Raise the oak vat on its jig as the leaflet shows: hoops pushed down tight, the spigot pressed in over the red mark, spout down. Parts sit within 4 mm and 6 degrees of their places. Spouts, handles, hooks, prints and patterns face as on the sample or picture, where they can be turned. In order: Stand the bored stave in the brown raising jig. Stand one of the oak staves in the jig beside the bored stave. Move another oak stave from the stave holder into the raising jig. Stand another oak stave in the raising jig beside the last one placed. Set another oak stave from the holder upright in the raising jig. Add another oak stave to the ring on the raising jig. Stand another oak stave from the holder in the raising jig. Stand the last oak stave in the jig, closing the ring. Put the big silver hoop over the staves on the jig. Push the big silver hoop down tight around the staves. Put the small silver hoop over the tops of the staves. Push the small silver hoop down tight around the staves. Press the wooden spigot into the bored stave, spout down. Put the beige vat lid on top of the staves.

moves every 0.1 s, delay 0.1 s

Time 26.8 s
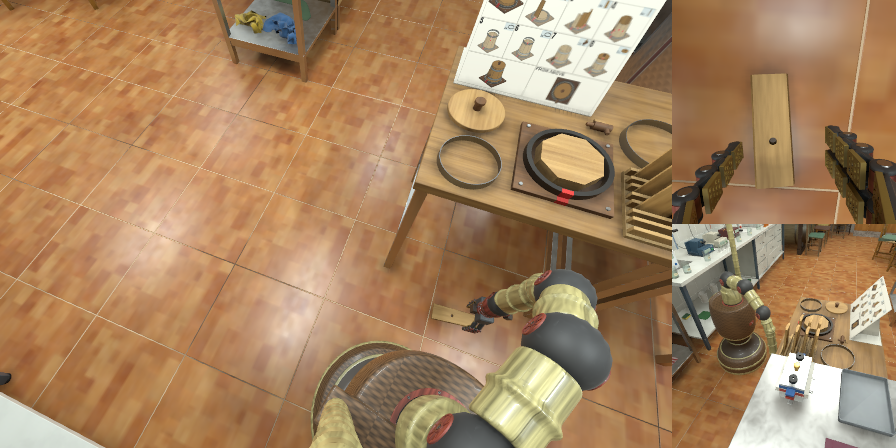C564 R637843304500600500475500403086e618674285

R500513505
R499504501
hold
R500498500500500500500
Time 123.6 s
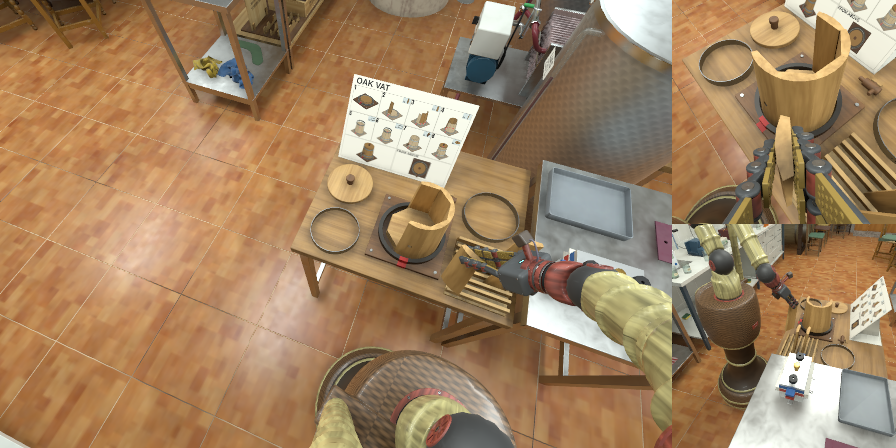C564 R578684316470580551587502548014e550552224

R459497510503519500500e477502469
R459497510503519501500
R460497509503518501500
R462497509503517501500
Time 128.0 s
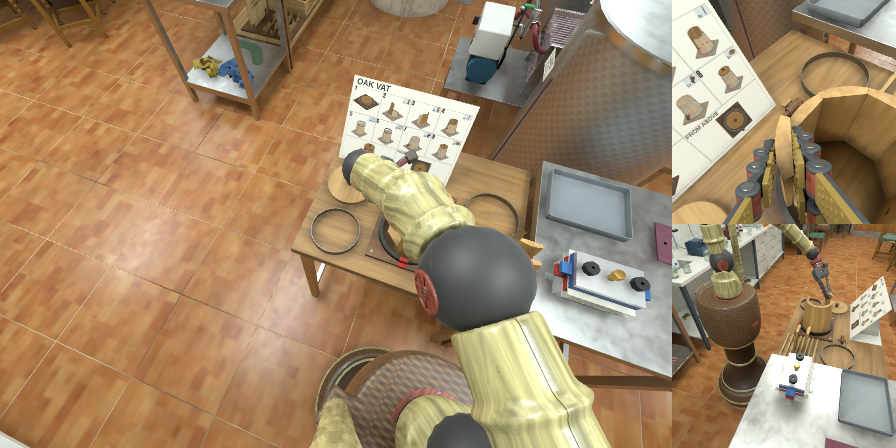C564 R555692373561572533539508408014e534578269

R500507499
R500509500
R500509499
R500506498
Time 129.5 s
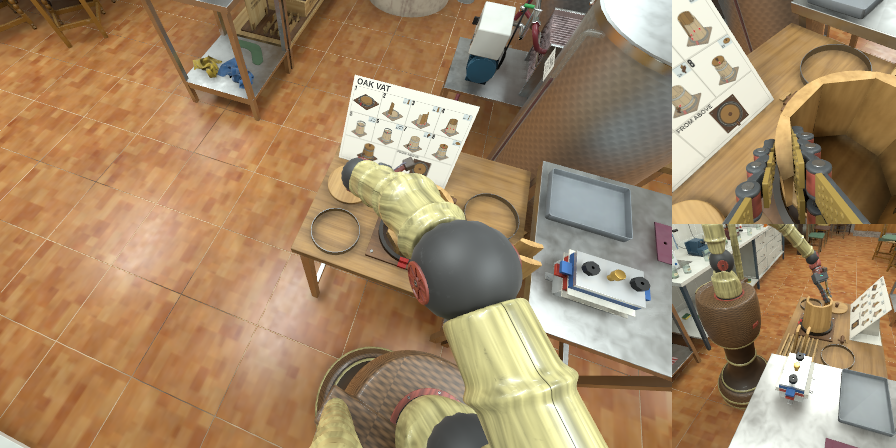C564 R554698373562572532539507408014e533581272

R501500498500500500513
hold
hold
hold
hold
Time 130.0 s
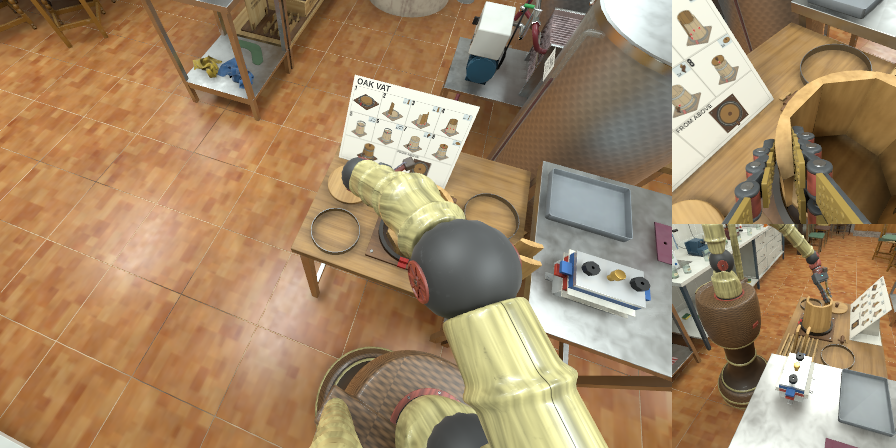C564 R554698373562572532539507408020e533581272

hold
hold
hold
R501486498
R502473497500500500504
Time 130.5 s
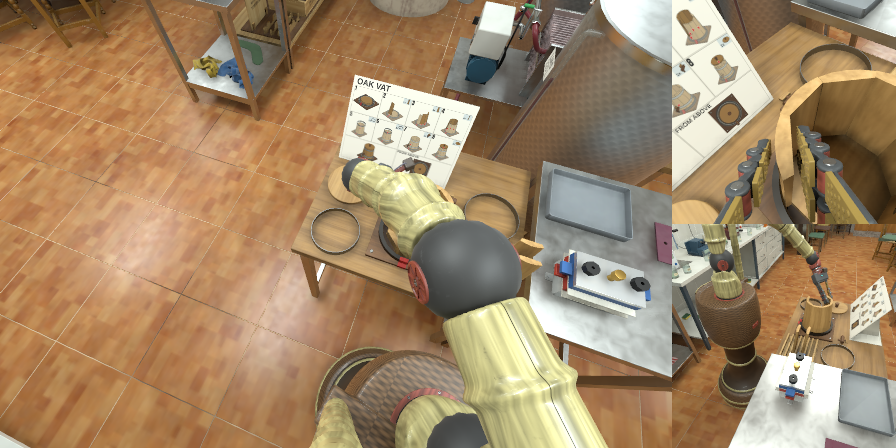C564 R555698373562572532540507408027e533580272

R504462495501498500500
R509462491500494500500
R516472489500488500500
R522486487500484500500
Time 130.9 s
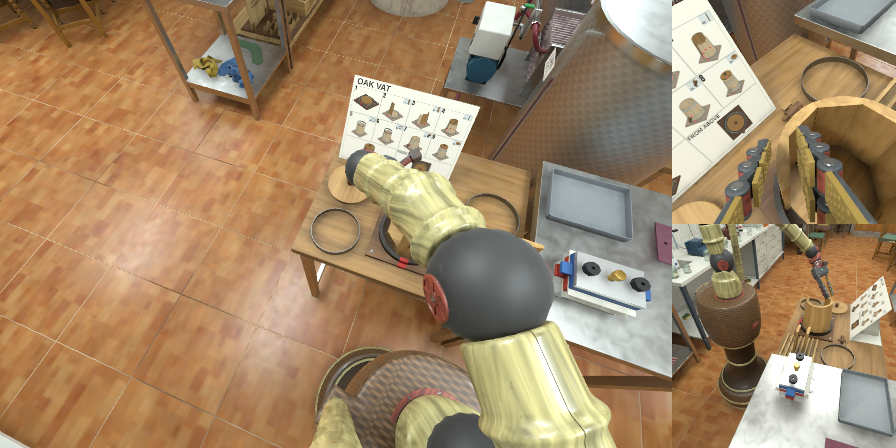C564 R557684371559572536545508411029e537571261

R525496486500481500500
R525497487500481500500
R524497486500481500500
R524497485500481500500
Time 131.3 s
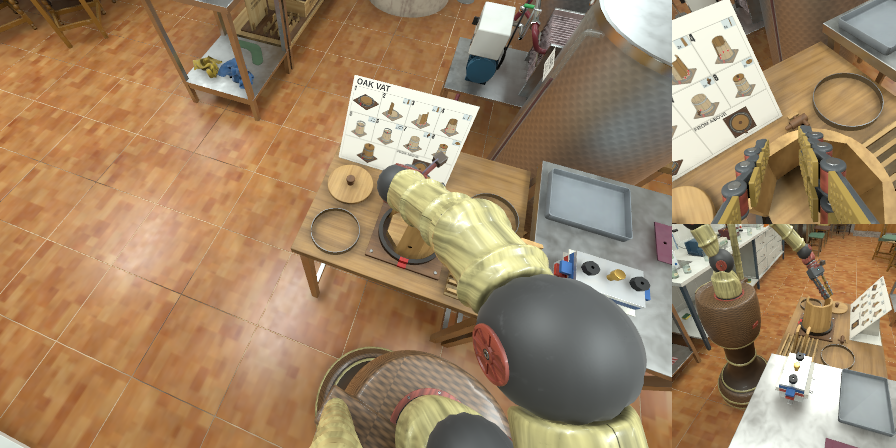C564 R567683367547572551567508426031e544567248

R524496485500481500500
R524497485500481500500
R524496486500481500500
R524497486499481500500
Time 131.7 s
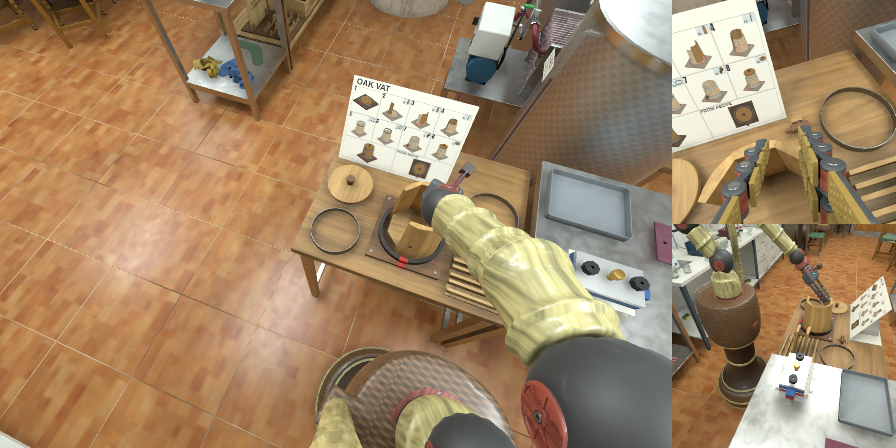C564 R576682361531572562585508448031e549565237

R524497486499481500500
R524497486500481500500
R524497485500481500500
R524497484500480500500
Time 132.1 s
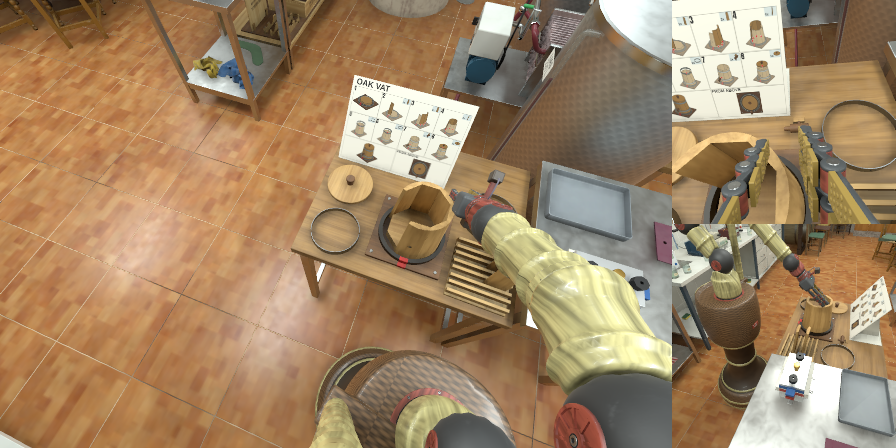C564 R586681356512572568596508474031e552563233

R524497485500480500500
R525497486500481500500
R524496486500481500500
R524497485500481500500
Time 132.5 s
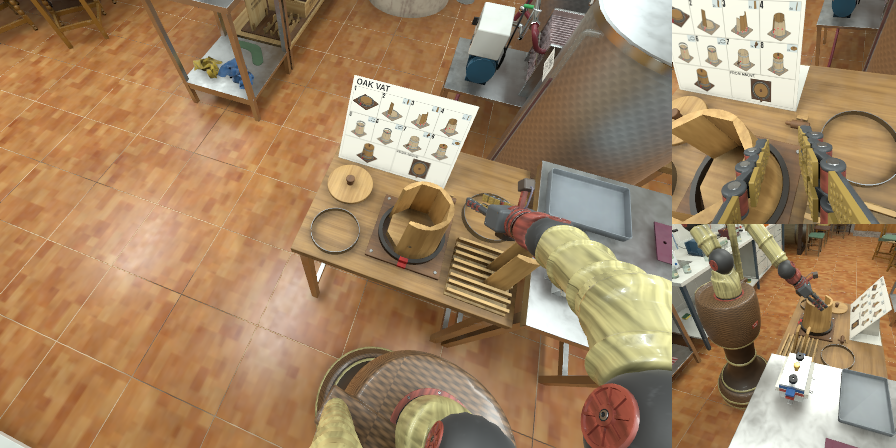C564 R596680350492572569600508502031e558563236

R524496485500481500500
R524497485500481500500
R523497485500481500500
R523498484500481500500
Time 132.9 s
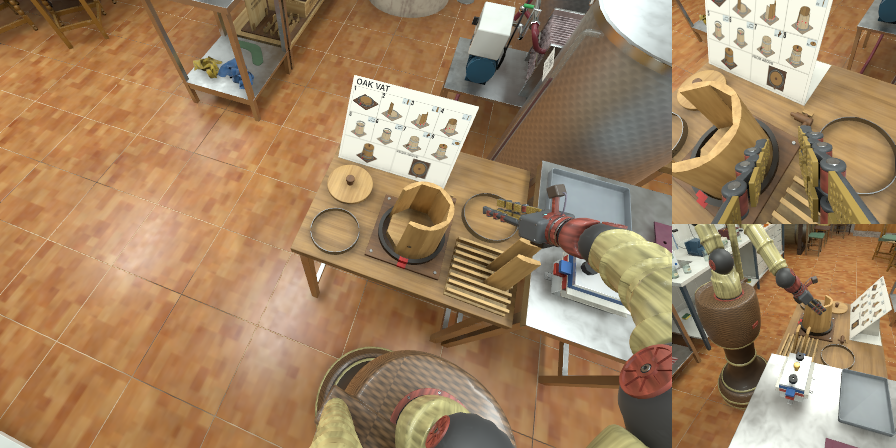C564 R606680345473572564595509530031e569565242

R522498482500481500500
R520499482500481501500
R518500481499481500500
R517501480499480500500
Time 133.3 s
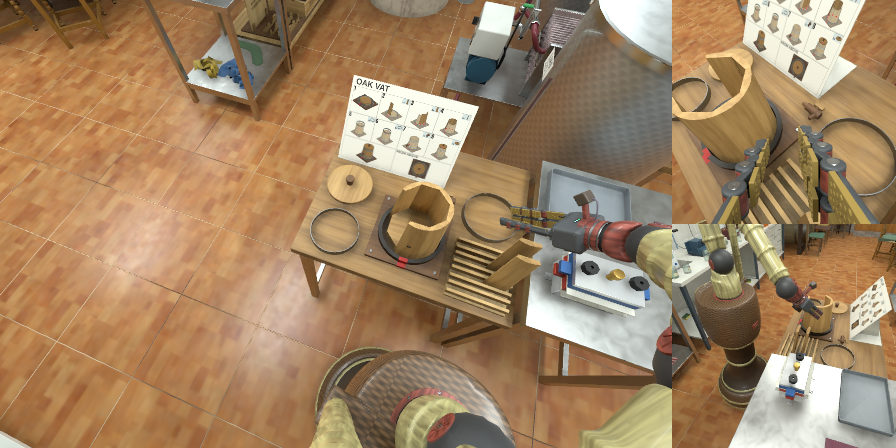C564 R614679337456571554583509555031e581568247

R515500479500480500500
R514502479500481500500
R512502478500481500500e524515510
R510503476500481500500e522516510
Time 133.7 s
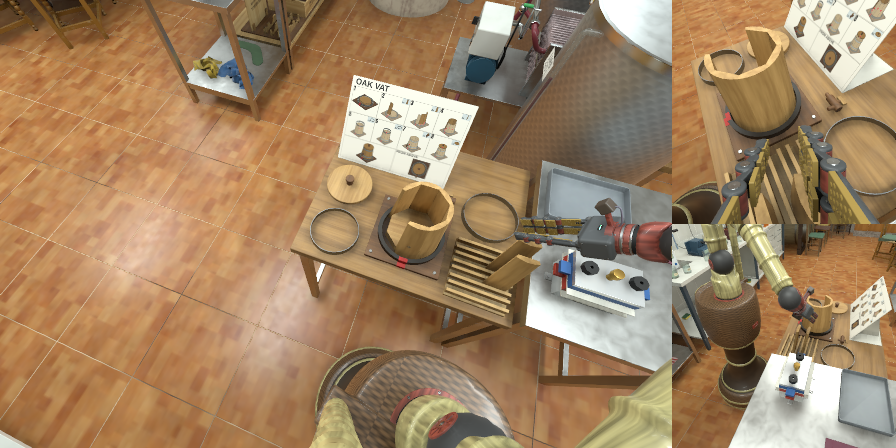C564 R621681329443572540564509576031e591573251

R509504475499481500500
R508503477500482500500
R504503481500485500500
R502502485500489500500
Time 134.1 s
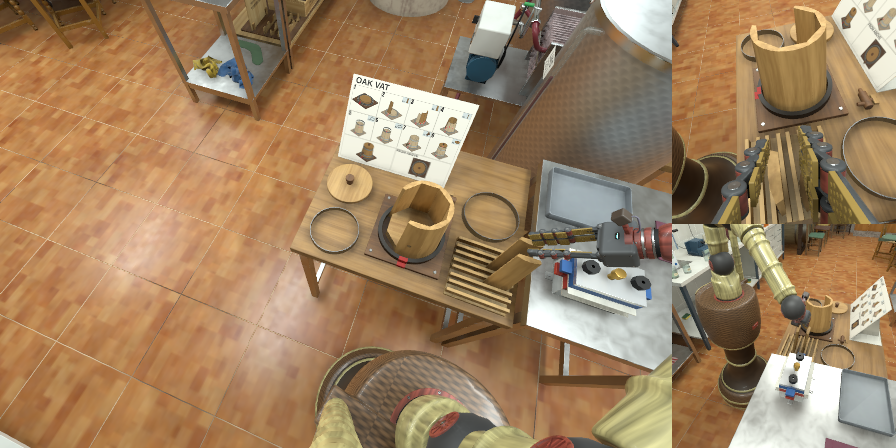C564 R625681319434571523542509590031e597576253

R500500492
hold
hold
hold
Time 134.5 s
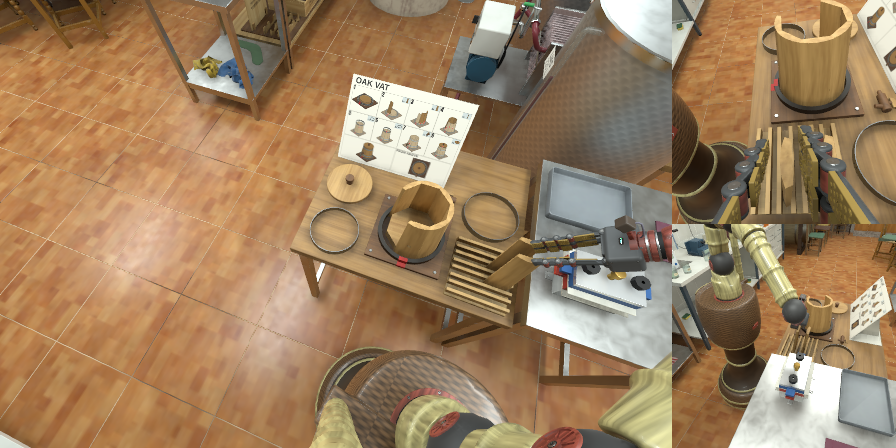C564 R625682316432571519536509593031e598577254

hold
hold
R498499500
R497499500
R497499500
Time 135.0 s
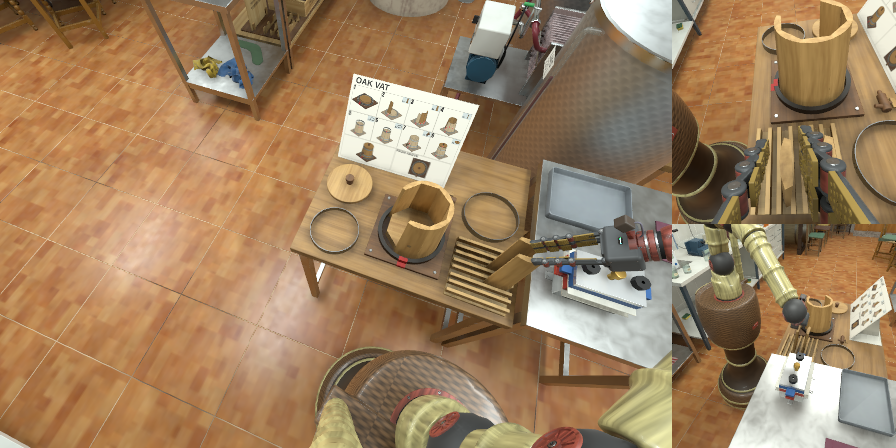C564 R625682316432571519536510593031e598577254

hold
hold
hold
R499503500
R499507500499501500500
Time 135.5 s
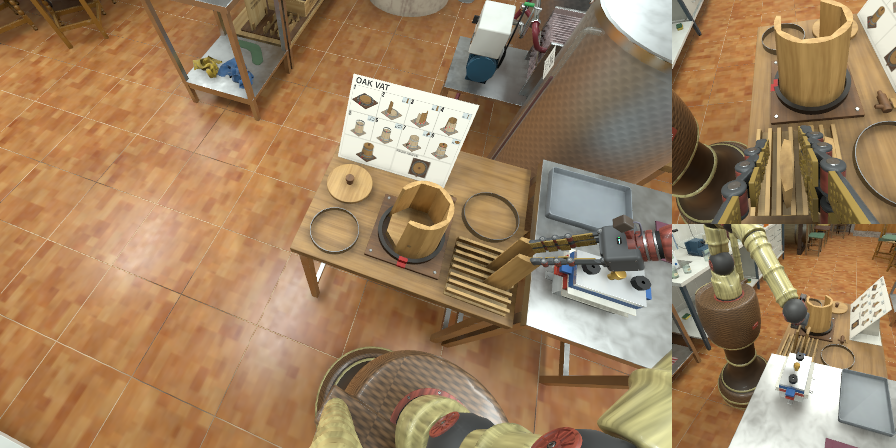C564 R625683317433571519536509593031e598577254

R499513499
R499517498
R498521496
R498522496
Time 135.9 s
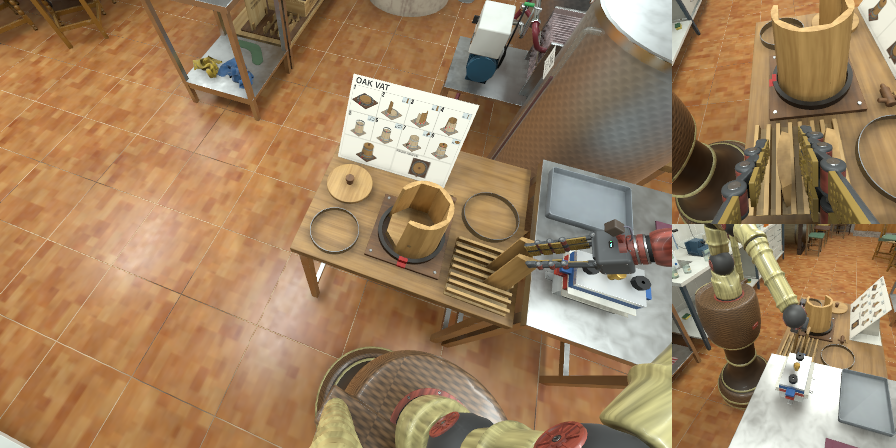C564 R625690316432571518536511593031e600580255

R498519497
R498514498
R499506499
Re499506500
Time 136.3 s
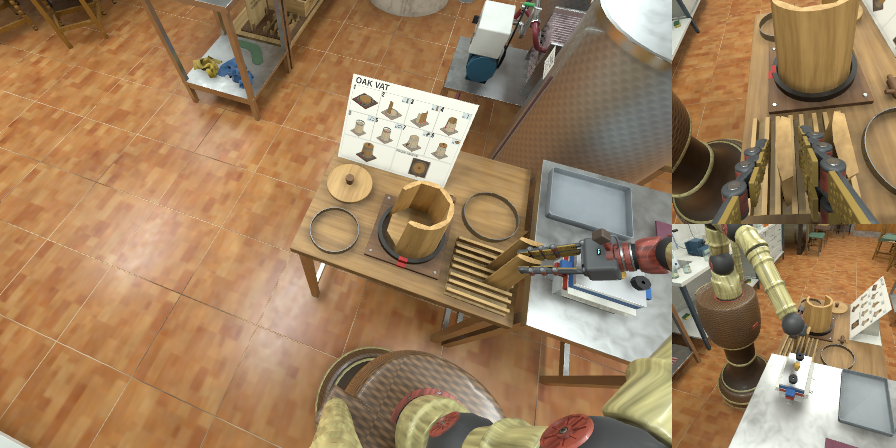C564 R624697315432571519536511593031e602583256

hold
R498498499501500499469
hold
R499499500500500500500
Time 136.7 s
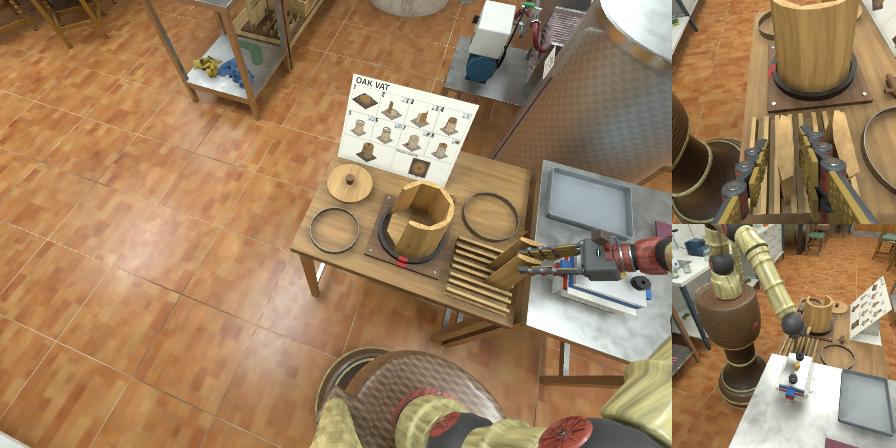C564 R624697315433572519537509593031e601583255

hold
hold
hold
hold
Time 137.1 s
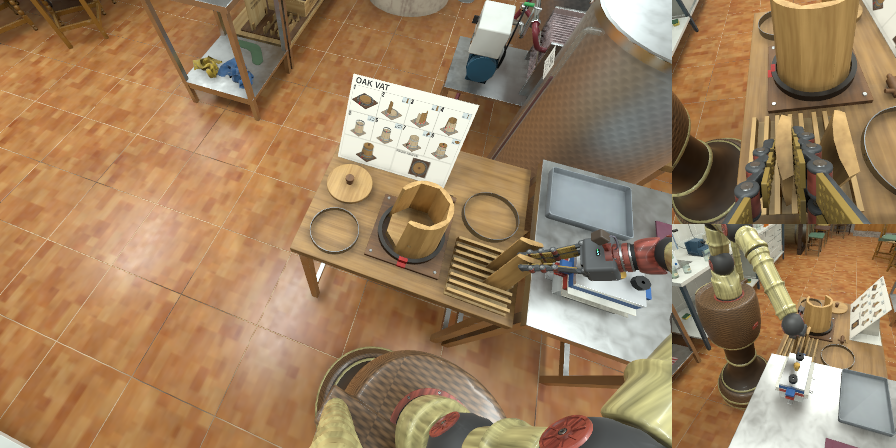C564 R624697316433571519537510592015e601584256

hold
hold
hold
hold
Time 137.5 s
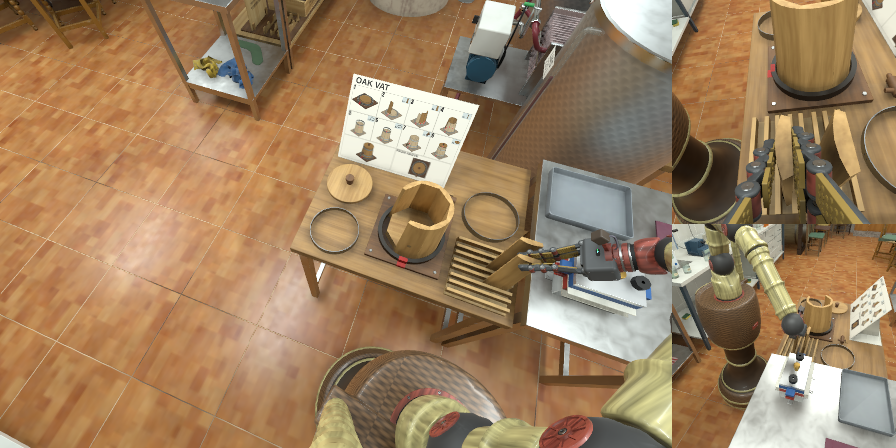C564 R624697316433572519537510592014e601584256

hold
R499486499
R498473498
R495465490
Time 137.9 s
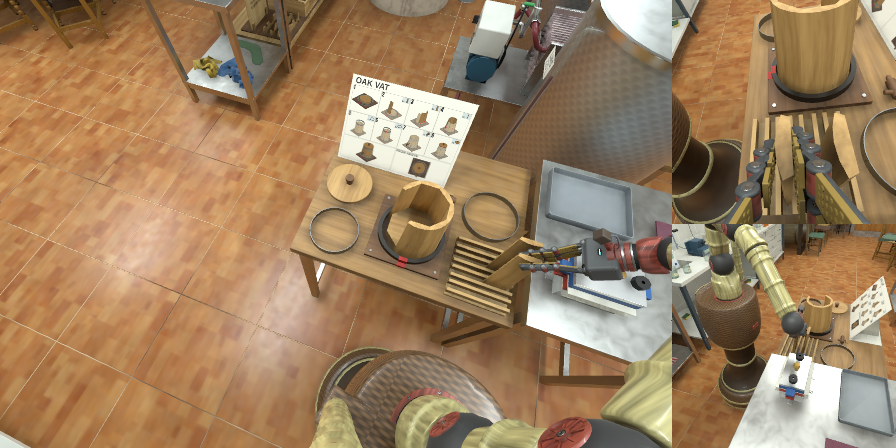C564 R624692315433572519537510592014e599581254

R488467480500501500500
R474477476500505500500
R460489479500509501500
R449497493500514501500
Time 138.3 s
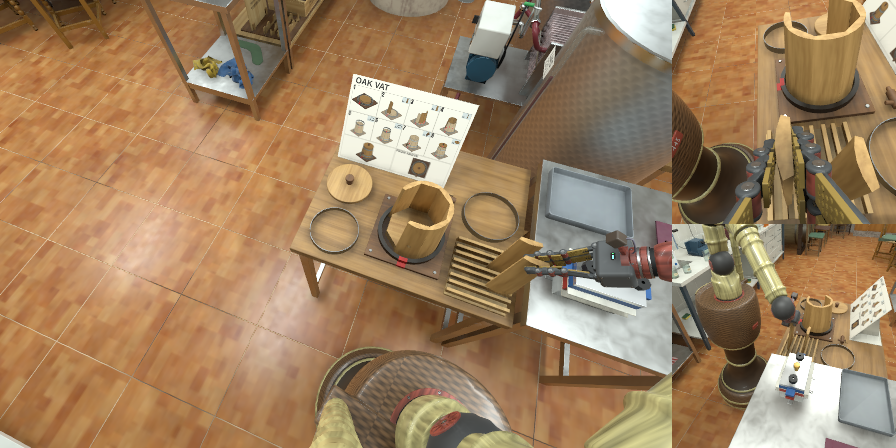C564 R615683307435572524543509590014e588570246

R445498507500517500500
R444499514499518500500
R444499515500519501500
R445498515500519501500
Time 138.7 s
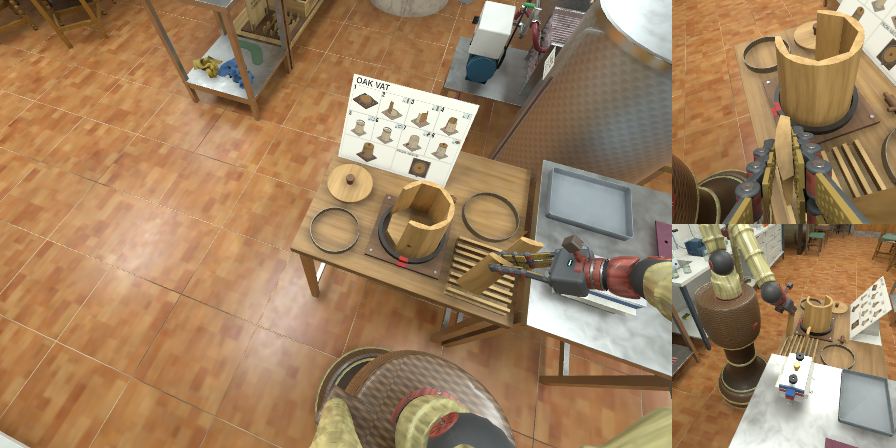C564 R593683312443572540565509575014e570563237

R445497514501519500500
R445497514501519500500
R445498514501520501500
R445498514500519501500
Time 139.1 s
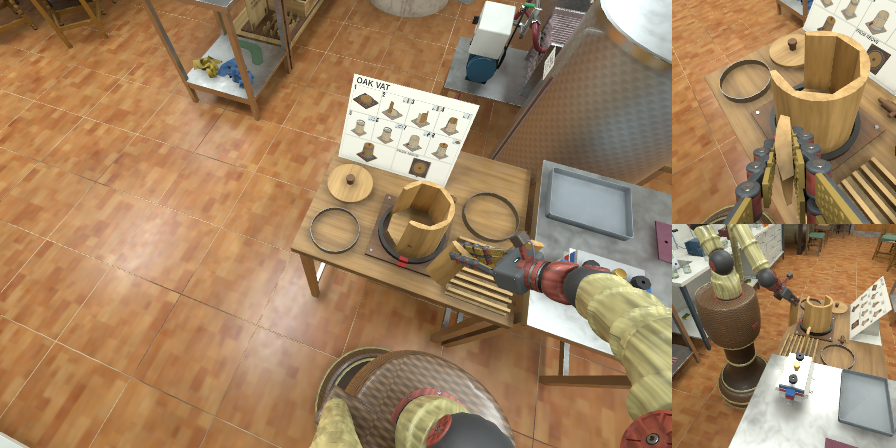C564 R570683319457572555584508554014e552558226

R446498514500519501500
R450497512501517501500
R455497511501516501500
R458497511501515501500
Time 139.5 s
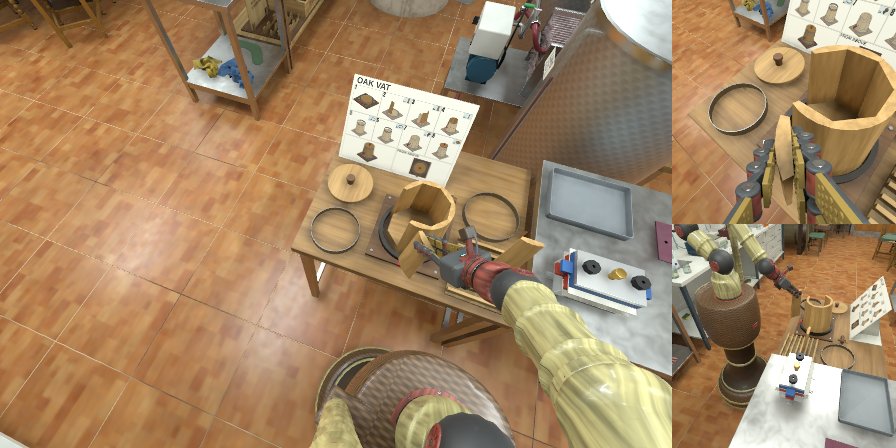C564 R550683324473572564595508531014e544558212

R460498513501515501500
R463498515500515501500
R471498524500516501500
R480499534501518500500
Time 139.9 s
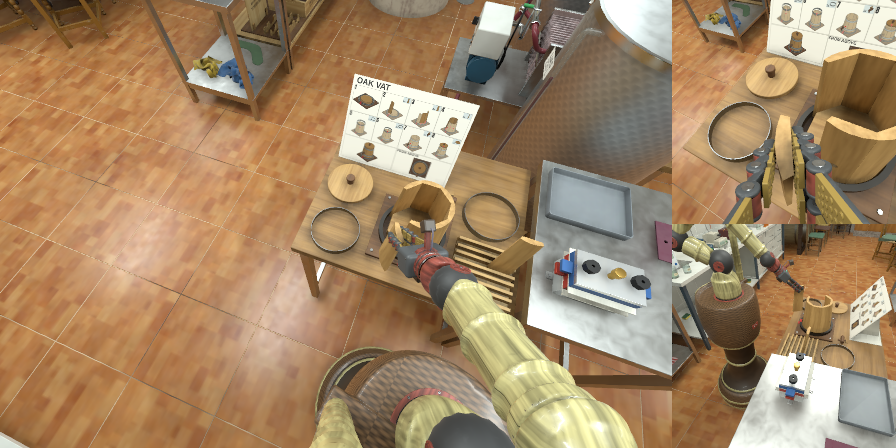C564 R535684332488572568599508509014e547564208

R492501540501518500500e501516529
R503500542501517500500e495505542
R509499546501516501500e491501549
R512500549501517500500e489505552
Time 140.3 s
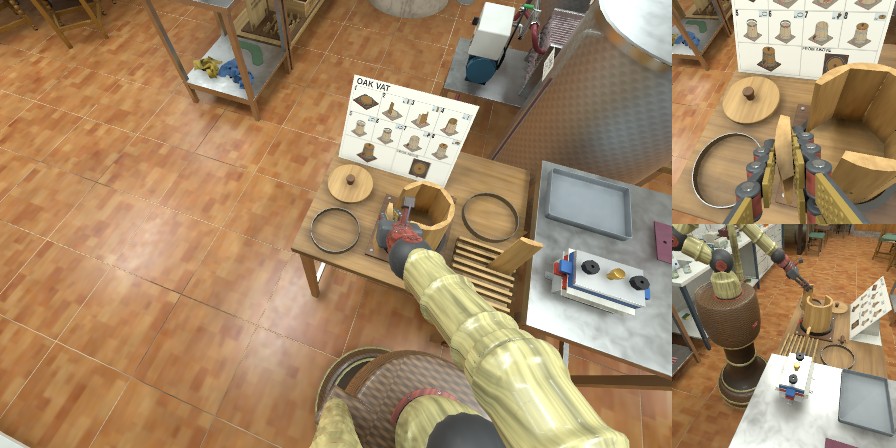C564 R535686349505573569598508484014e546568223

R511500546501517500500e489505550
R508499536501514500500
R506498523501509500500
R503497509
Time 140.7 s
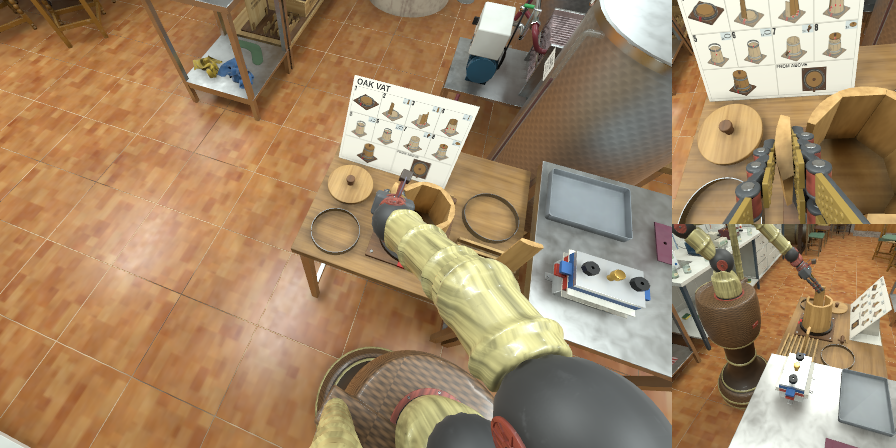C564 R539688364519573566593507465014e543570239

hold
hold
hold
hold
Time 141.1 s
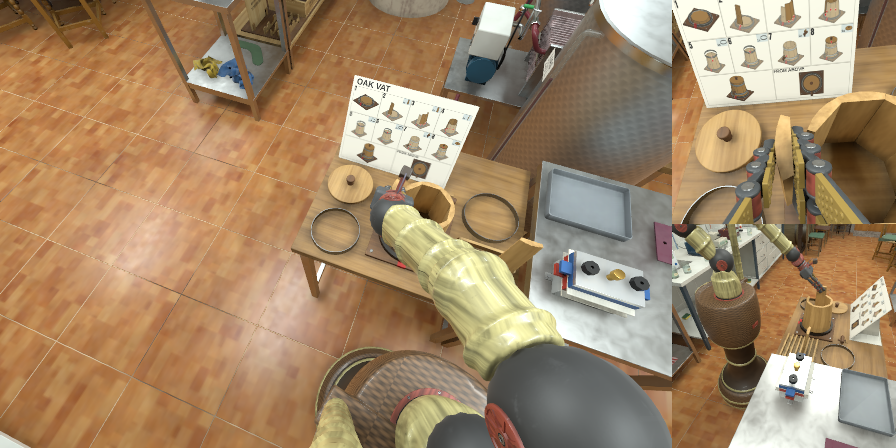C564 R539687365519572567593508465014e542570240

hold
R502498500
hold
hold
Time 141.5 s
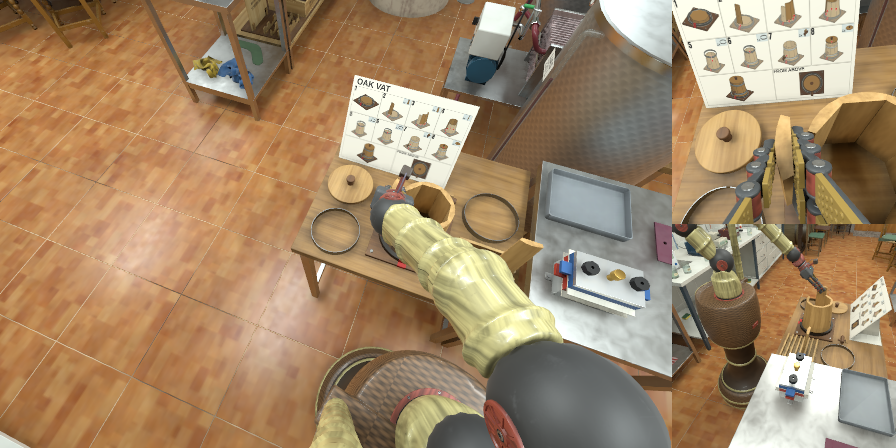C564 R539688365519572566593508465014e542571240

hold
R504501497500501499500
R508504495500502499500
R510506494
R511506494
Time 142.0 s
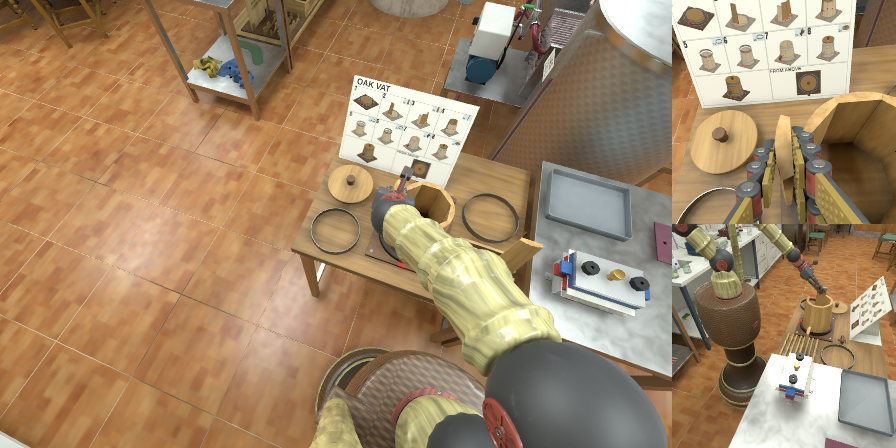C564 R541689364521572566593507463014e543572240

R510504494
R508503495
R505503497
R502505498
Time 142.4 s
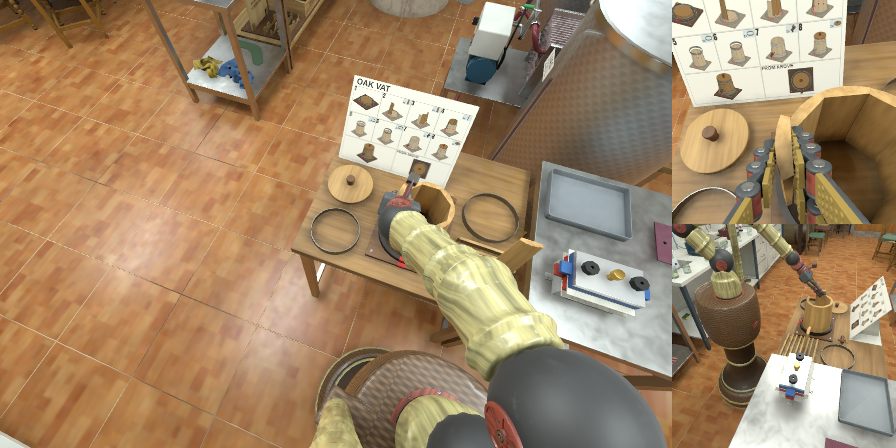C564 R545692363521572566593507463014e543573240

R500507499
R499508499
R500509498
R500507498
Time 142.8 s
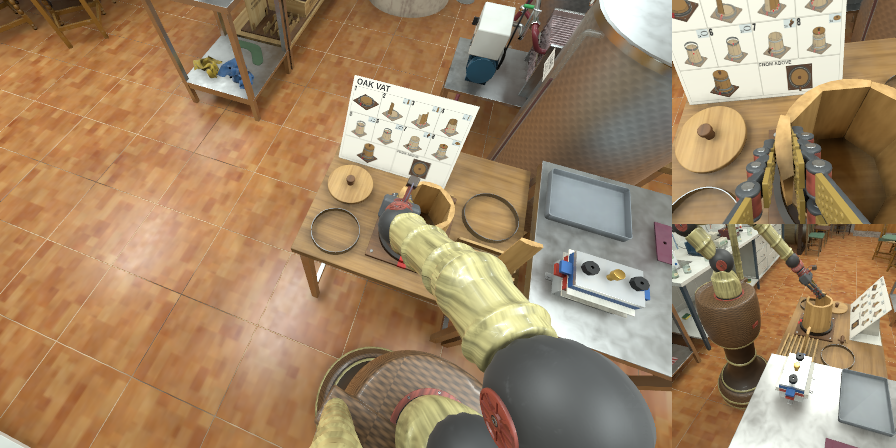C564 R545696363521572566593507463014e543574242

R500505498
R500502498
hold
hold
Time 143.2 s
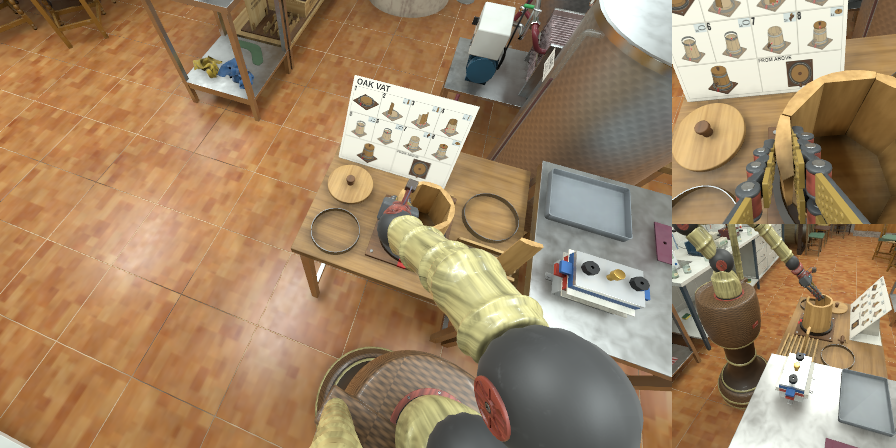C564 R545698363521572566593507463014e543574244

R501500499500500500513
hold
hold
hold
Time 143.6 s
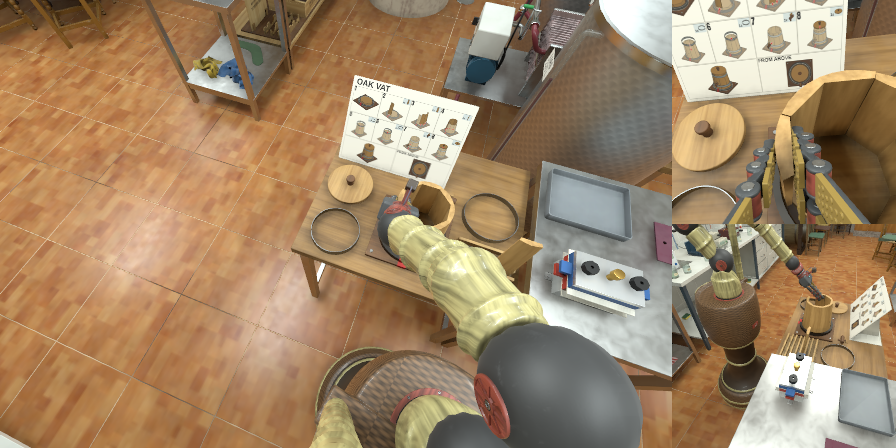C564 R545698363521572566593507463014e543574244

hold
hold
hold
R500498498
